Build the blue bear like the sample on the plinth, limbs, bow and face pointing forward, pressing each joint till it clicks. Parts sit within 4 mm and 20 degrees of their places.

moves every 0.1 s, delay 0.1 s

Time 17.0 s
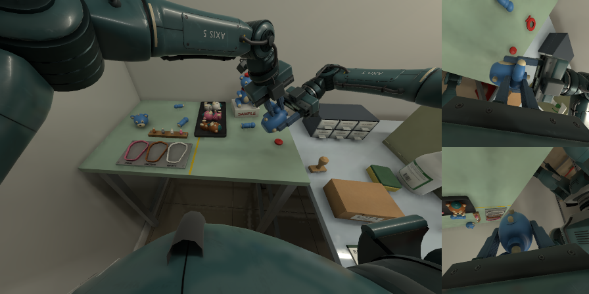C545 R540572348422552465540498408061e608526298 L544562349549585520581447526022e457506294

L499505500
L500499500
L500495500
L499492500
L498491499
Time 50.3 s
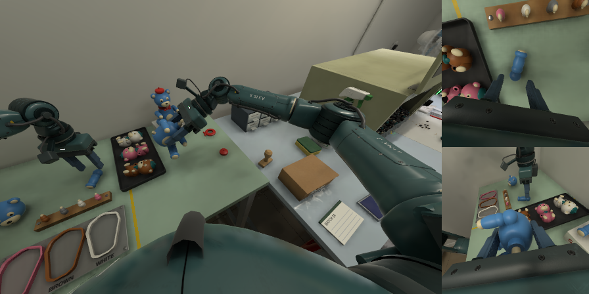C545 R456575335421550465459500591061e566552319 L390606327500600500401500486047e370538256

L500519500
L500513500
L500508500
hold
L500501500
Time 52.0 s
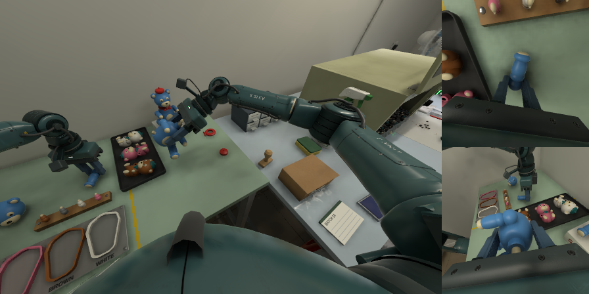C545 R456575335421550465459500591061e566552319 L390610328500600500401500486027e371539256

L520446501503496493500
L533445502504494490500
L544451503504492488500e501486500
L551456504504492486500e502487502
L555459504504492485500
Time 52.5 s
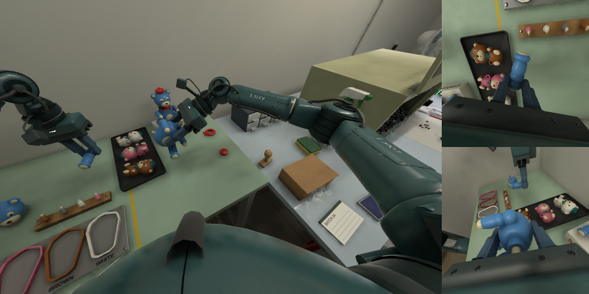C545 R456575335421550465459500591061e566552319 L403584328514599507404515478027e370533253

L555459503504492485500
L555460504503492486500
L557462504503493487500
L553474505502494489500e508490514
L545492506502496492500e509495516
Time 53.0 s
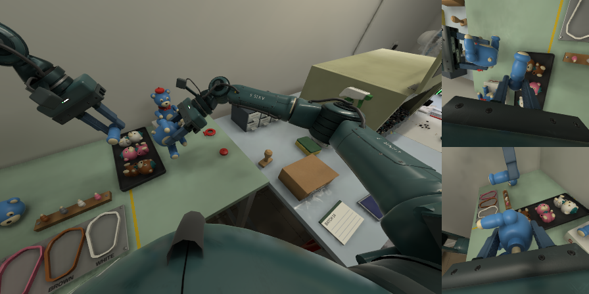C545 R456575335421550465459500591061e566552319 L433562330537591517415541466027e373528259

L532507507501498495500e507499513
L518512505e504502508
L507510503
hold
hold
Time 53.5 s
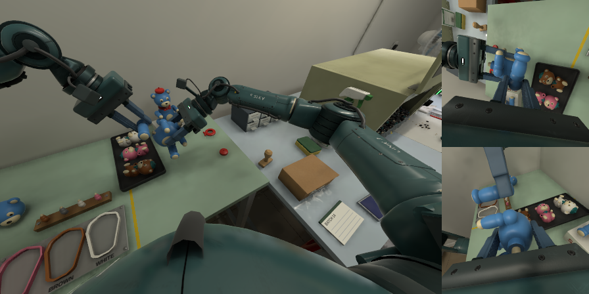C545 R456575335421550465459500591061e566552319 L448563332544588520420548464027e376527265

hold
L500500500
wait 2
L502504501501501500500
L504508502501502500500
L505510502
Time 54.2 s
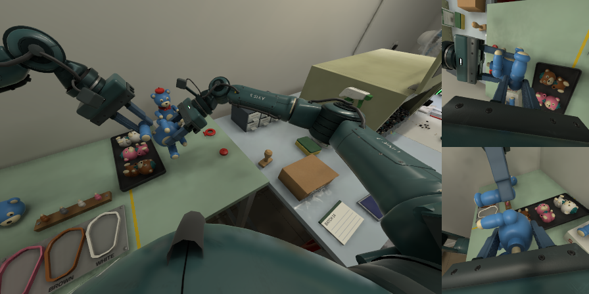C545 R456575335421550465459500591061e566552319 L449565333544588520420548465027e376527265

L505509502501501500500
L504508502
L504507502
L504506502
L503507502
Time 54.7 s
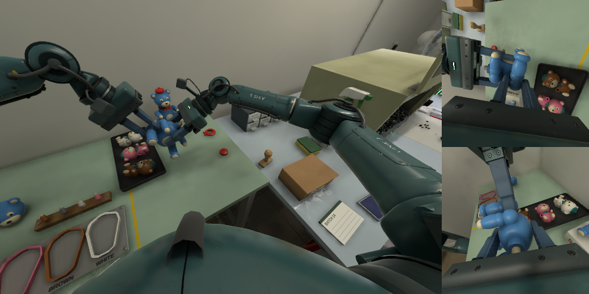C545 R456575335421550465459500591061e566552319 L451569334544588520419548466027e377529267

L505507502
L507507503
L509508504
L510510504
L512511504
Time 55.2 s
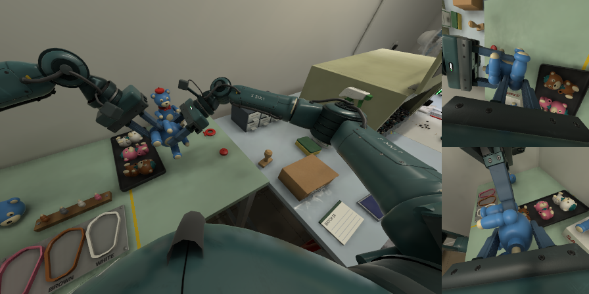C545 R458577336422552465460500592061e567552319 L454571335543588520419548466027e378530269

L513512504
L514512505
L515513505
L514512504
L513511503
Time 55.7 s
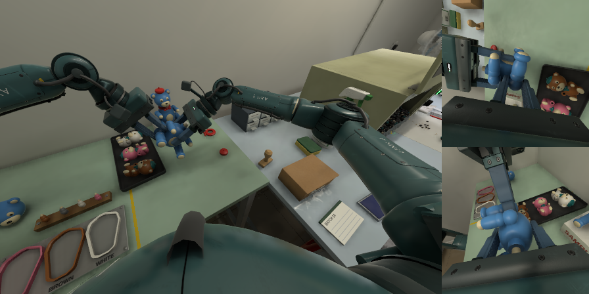C545 R460578337422553466460501592061e568552319 L455573336543588520419547466027e380530271

hold
hold
L506506500
L501501497
L497498495
L494496495
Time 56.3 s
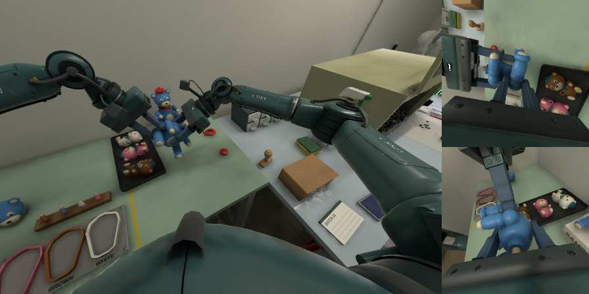C545 R458577336422552466460501592061e568552319 L454572335543588520419548466027e379530270

L494495496
L495495497
hold
hold
hold
L499499500500500500510
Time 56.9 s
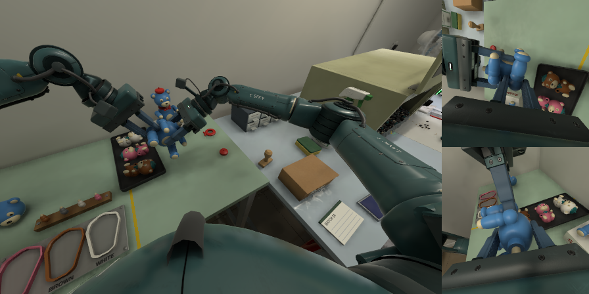C545 R456575335421550465460500591061e566552319 L452570334543588520419548466027e377530267

L499499500500500500506
hold
hold
R503501497501500498500 L499497499
R508503493503500495500 L496491498
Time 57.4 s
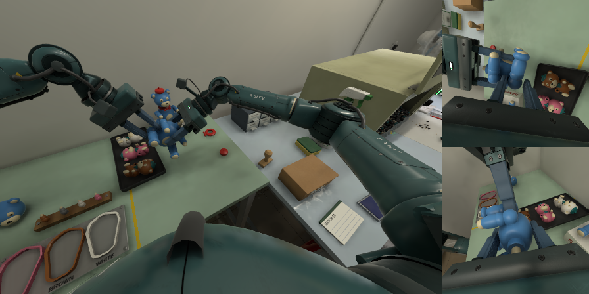C545 R456575335421550465459500591061e567552319 L451569334543588520419548466033e377529267

R516506487506500488500 L494484497
R523509481510499480500 L493478496e498490494
R527510479513498475500 L495477497
R529512480515498472500 L497483498
R528514481515498470500 L499491500
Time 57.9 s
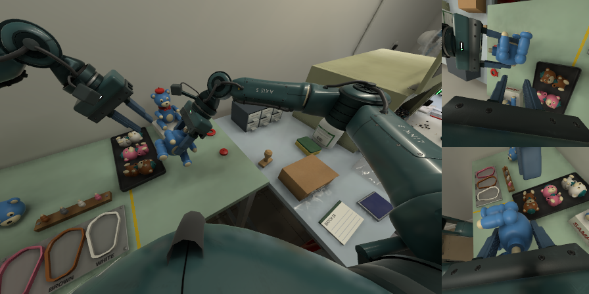C545 R465580327438574473458498591061e571539319 L448561332543588520419548466033e376526265

R527517482515497470500e480458498
R526522485514497470500
R524529488514498471500
R518534491511498476500
R510535496506499487500
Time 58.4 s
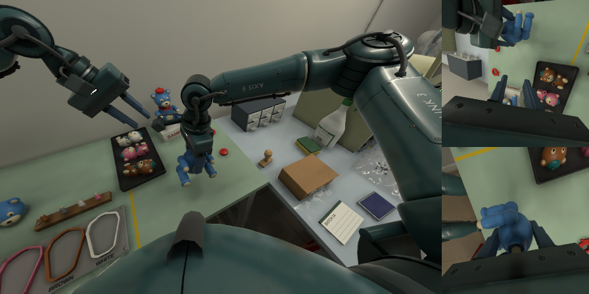C545 R481593318494600498452498588061e556520318 L448558332543588520419548466033e377525265

R505530499502500495500
R502520500 L501500500
R500511500
hold
hold
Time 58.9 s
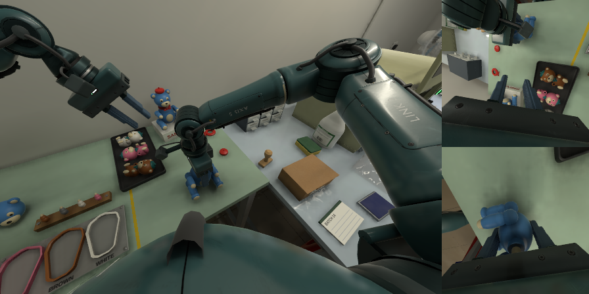C545 R483605317502600502452499588061e553524319 L448558332543588520419548466033e377525265

hold
R500500500
R500502500
R500504500
R500503500
R500502500
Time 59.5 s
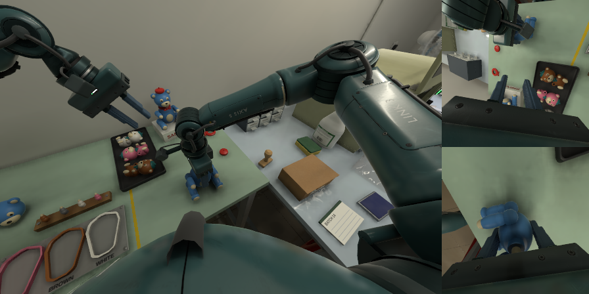C545 R483606317501600501452499588061e553525320 L448558332543588520419548466033e377525265

R500502500
R500502499
R500502499
R500502500
R500500500
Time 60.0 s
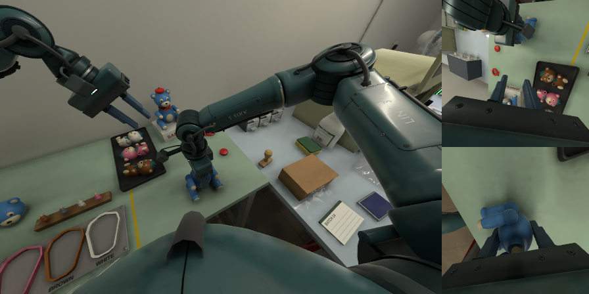C545 R483607317501600501452499588061e553525320 L448558332543588520419548466033e376525265

hold
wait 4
R500500500500500500516
hold
hold
hold
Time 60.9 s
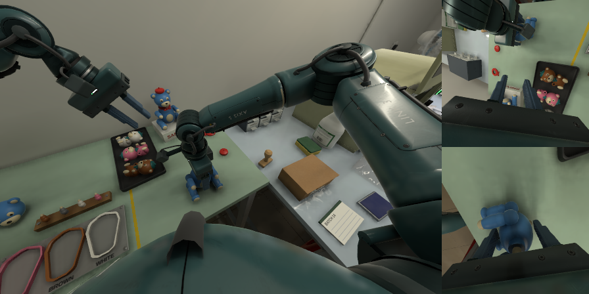C545 R483607317501600501452499588077e553525320 L448558332543588520419548466033e377525265

R500499500 L499500501
R500494500 L495500506
R500486500 L489500513
R499474500 L478500526
R499463500 L468501537
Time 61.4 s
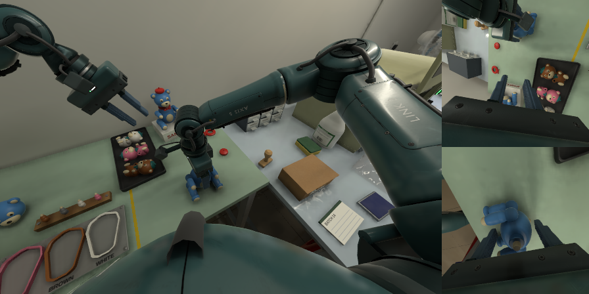C545 R483601317501600502452499588077e554522319 L443558339543588520419548466033e377526267

R499462500 L467501538
R500467499 L472500532
R500476499 L479500524
R500485500 L487500515
R500494500 L494500507
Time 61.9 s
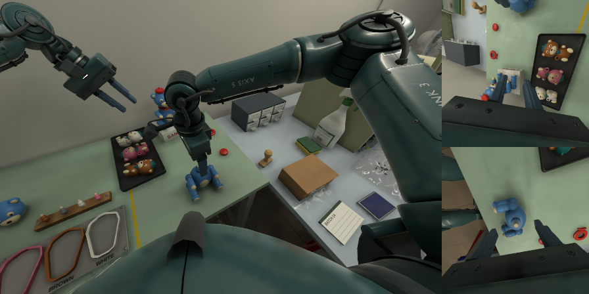C545 R483586317501600502452499587077e556516317 L430558353544588520419548466033e382527273

hold
hold
hold
B499499503
B496496515
B493492532
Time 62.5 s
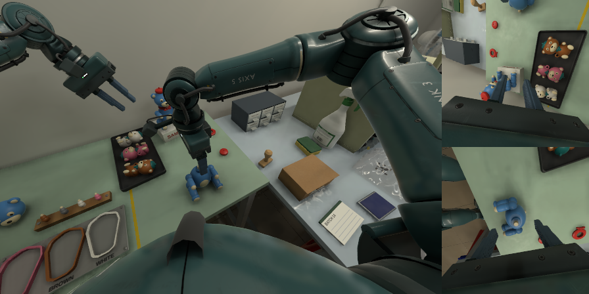C545 R483585317501600501452499588077e556515317 L430559354543588520419548466033e383527274

B489488548
B486485559
B485483566
B485482566
B486484562
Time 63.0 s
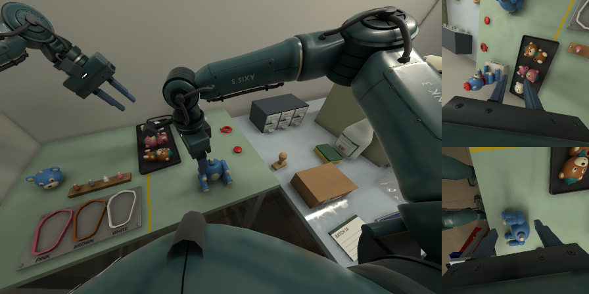C545 R483585317502600501452499588077e555515318 L430558355543588520419548466033e382527270

B488487551
B491491537
B495495521
hold
hold
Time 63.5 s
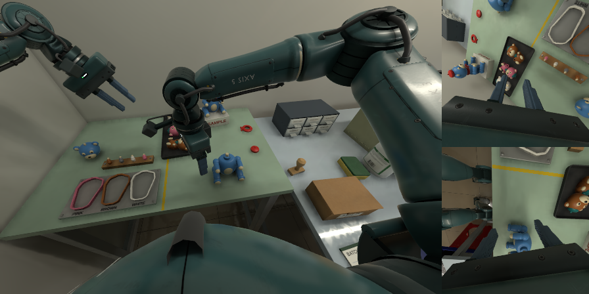C545 R483585317502600502452499588077e556515317 L430558355543588520419548466033e382527274

hold
hold
hold
R505499507500500500492 L492504500499499501540
R512498517 L482508499497497502540
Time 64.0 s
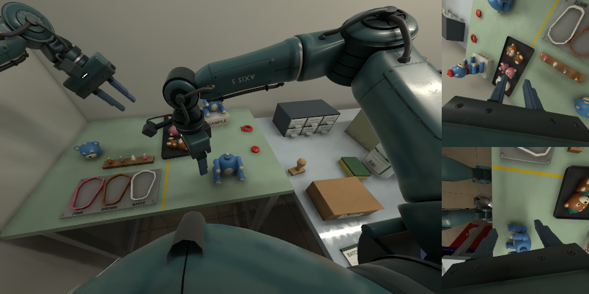C545 R483585318501600502452499587077e557515317 L428559355543588520419547465034e382527274

R521496531 L467515498494493504540
R528495542500499500500 L455521498491489506540
R533494548 L446525497489484509534
R535494551500499500500 L442527497488481511500
R536496552499498500500 L441526496488480513500
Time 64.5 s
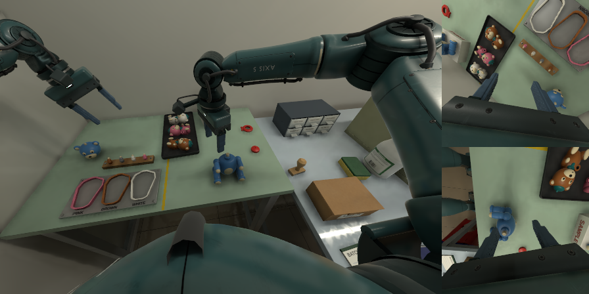C545 R496582337501600501451499587069e567517317 L407569354529595514424532443075e381529272

R536499551 L442526496488480513500
R536503552500499500500 L442527497490480513500
R535507551 L447528498493483512500
R535511551500498500500 L457529498495487510500
R534513551 L470528499497492507500
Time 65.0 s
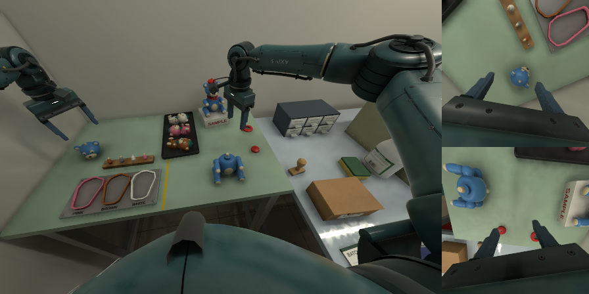C545 R518584368500600500448500586069e573525317 L375585352503600501446503416086e384532277

R533515549 L485521500498496503500
R531516546501499500500 L495515499
R525520538 L500508500
R519523529500499499500
R511522517
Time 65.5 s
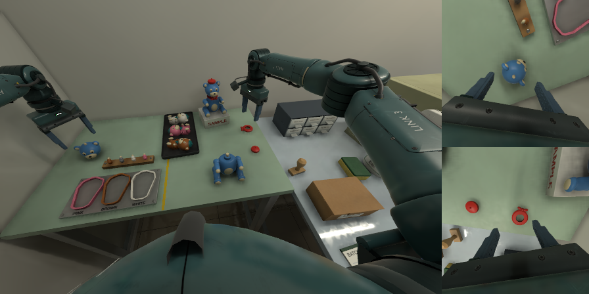C545 R533594391500600499447500585069e560535321 L371592352500600500450500414086e385536278

R502516506
R499508502
R499503500501500500500
hold
hold
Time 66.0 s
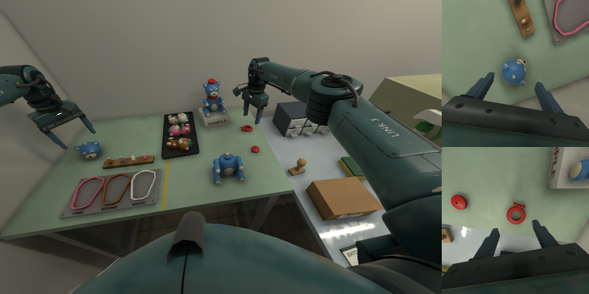C545 R534599392500600500447500585069e558538321 L371592352500600500449500414086e385536278

hold
R496505500
R494511500
R494521499
R495527499
R498527500
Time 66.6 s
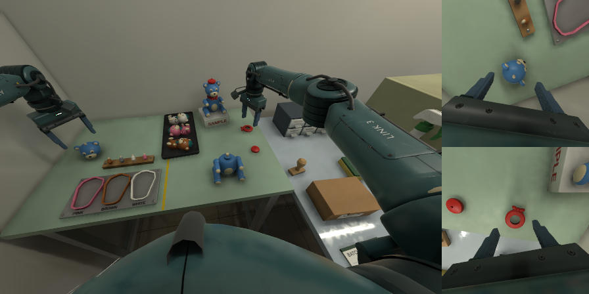C545 R532603392500600500447500585069e556541321 L371592352500600500449500414086e385536278

R499521500
R500514500
R500509500
R500504500
hold
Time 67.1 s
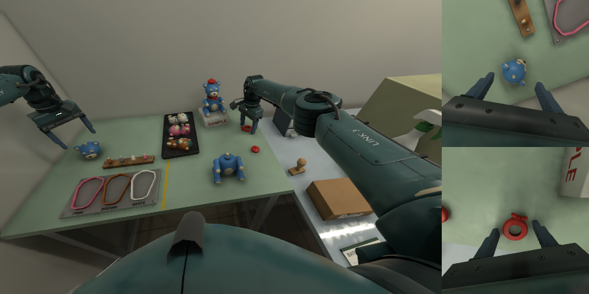C545 R531613392500600500447500585069e553547321 L371592352500600500449500414086e385536279

hold
hold
R500501500
R500499500
hold
hold
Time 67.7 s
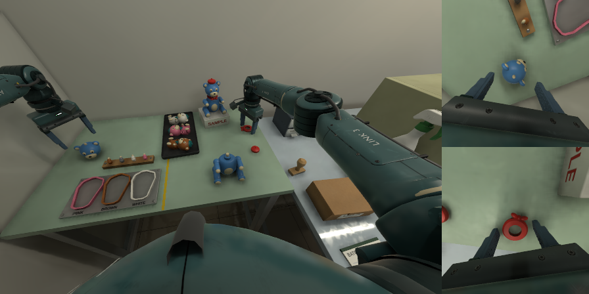C545 R531613392500600500447500585069e553546321 L371592352500600500449500414086e385536278

R500499500
hold
R500499500500500500460
R500500500500500500460
R500500500500500500460
R500500500500500500460
R500500500500500500490
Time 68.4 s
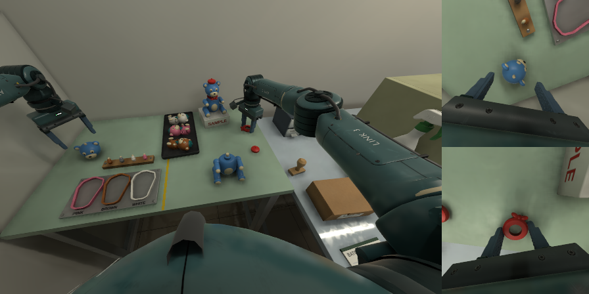C545 R531613392500600500447500585050e553546321 L371592352500600500449500414086e385536278

R500500500500500500490
R500498500500500500490
R500491500
R500480499500498500500
R498463495500490500500
R494451488500482500500
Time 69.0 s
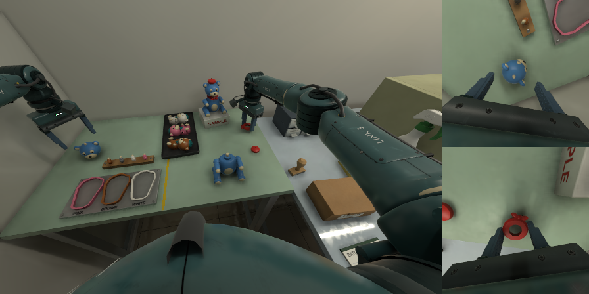C545 R531609392500600500446500584049e555544321 L371592352500600500449500414086e385536278

R490458476499475500500e533477497
R485469466499470500500e536487494 Le500497499
R483479461499468500500e532491493
R481484457500465501500e528491493
R480490455499463500500e521492493
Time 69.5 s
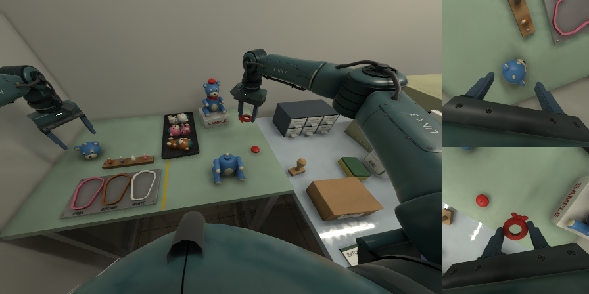C545 R525589378500600501413500550049e573533319 L371593352501600500449500414086e385535278

R480492455499462500500
R480492455499462500500
R479492454499462500500
R478492451499463500500
R476493447499463500500
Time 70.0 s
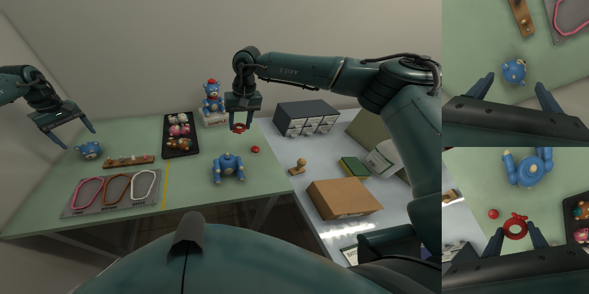C545 R514583351500600501403500475049e581529316 L371592352501600500449500414086e385535279

R478499450499469500500
R482509458499477500500
R488515474499487500500e495502502
R495516489e498502501
R498511498e499504501
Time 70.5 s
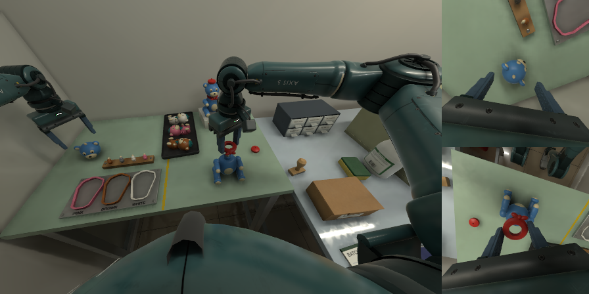C545 R505585331500600500422500438049e580529316 L371592352501600500449500414086e385535279

R500505500
hold
hold
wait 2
R500501500
R500502500
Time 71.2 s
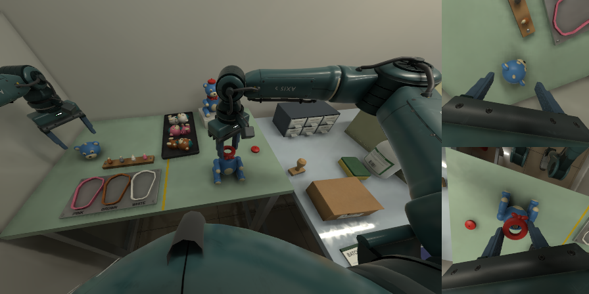C545 R505588330500600500422500437049e579530316 L371592352500600500449500414086e385535279

R500503500
R500504500
R500505500
R500505500
R500506500
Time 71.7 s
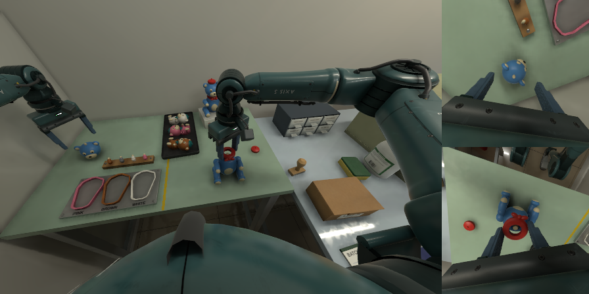C545 R505590330500600500422500437049e579531317 L371592352500600500449500414086e385535278

R500506500
R500505500
R500504500
R500504500
R500505500
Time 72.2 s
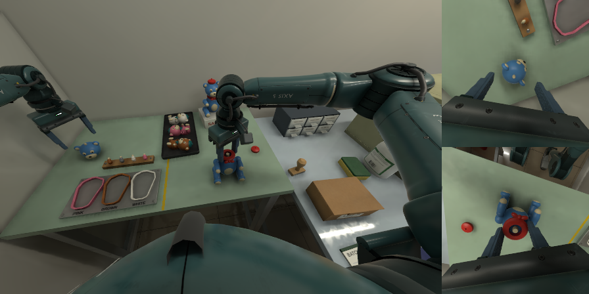C545 R505593330500600500422500437049e579533317 L371592352500600500449500414086e385535279

R500505500
R500504500
hold
R500502500
R500502500
R500500500
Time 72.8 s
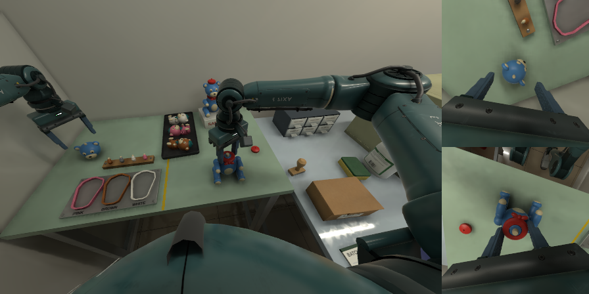C545 R505595330500600500422500437049e579534317 L371592352500600500449500414086e385535278

hold
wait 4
L500506501
L500513501
L501523501
L501529501
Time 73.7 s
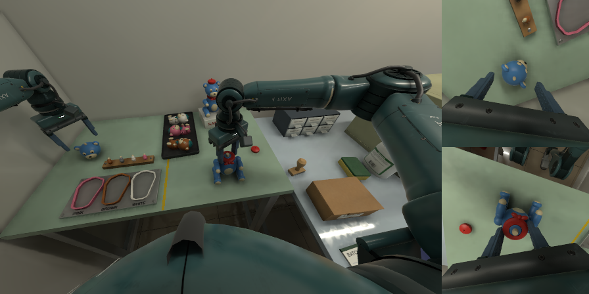C545 R505595330500600500422500437049e579534317 L371598352501600500449500414086e386538279

L500527501
L499522500
L500515500
L500509500500501501500
hold
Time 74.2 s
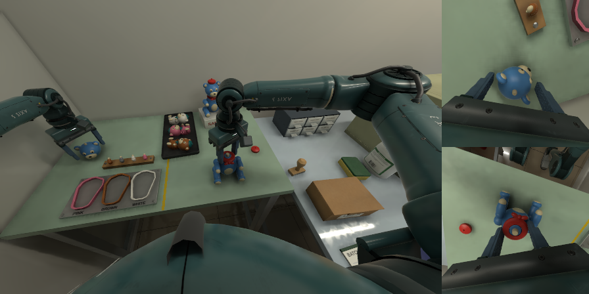C545 R505595330500600500422500437049e579534317 L371608353500600500449500414086e387542280

L500501500500500500500
hold
hold
R500500500500500500514 L500500500500500500460
L500500500500500500460
L500500500500500500460
